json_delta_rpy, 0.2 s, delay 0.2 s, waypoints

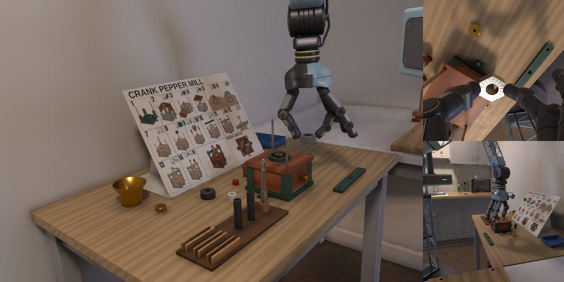R 626 222 956, 0 -4 -100, -19 -98 4, 34, tips 0 -32 176, 30 96 176, 0 26 178, -30 103 173. Base. Camera -302 478 1212, 96 0 -28, -2 -100 -6

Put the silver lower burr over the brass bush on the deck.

{"arm": {"position": {"x": -37.6, "y": 73.3, "z": -1.5}, "rotation": {"roll": 0.1, "pitch": 0.5, "yaw": 1.2}, "grip": 0.13, "thumb": {"thumb_x": 0.0, "thumb_y": 11.5, "thumb_z": -3.3}, "index": {"index_x": 0.0, "index_y": -0.8, "index_z": 0.4}, "middle": {"middle_x": 0.0, "middle_y": -19.0, "middle_z": -6.6}, "ring": {"ring_x": 0.0, "ring_y": -2.3, "ring_z": 1.2}}, "base": {"forward": 0.2, "left": 0.0, "turn_left": 0.0}}
